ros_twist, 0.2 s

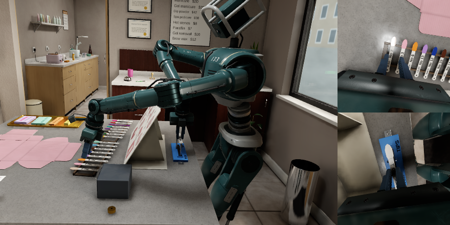R 245 5 92, 0 -18 -98, -100 -1 1, 12. L 646 209 84, 27 -3 -96, -9 -100 1, 28. Base. Camera 375 1177 547, -6 -96 -28, -100 4 5

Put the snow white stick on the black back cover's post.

right_twist: {linear: {x: -0.004, y: 0.001, z: -0.019}, angular: {x: 0.00, y: 0.00, z: 0.00}}
right_gripper: {position: 0.000}
left_twist: {linear: {x: 0.000, y: 0.000, z: 0.000}, angular: {x: 0.00, y: 0.00, z: 0.00}}
left_gripper: {position: 0.028}
cmd_vel: {linear: {x: 0.000, y: 0.000}, angular: {z: 0.00}}
